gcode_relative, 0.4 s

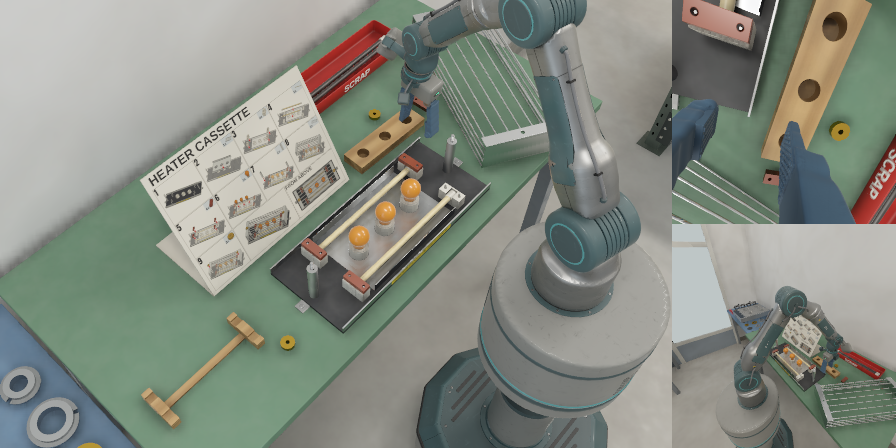R 559 -122 75, 12 1 -99, 99 2 12, 64. Base. Camera -171 858 1347, 41 -41 -82, -72 -69 -2

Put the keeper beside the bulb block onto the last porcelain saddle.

G91 G1 X50.7 Y-78.8 Z-10.4
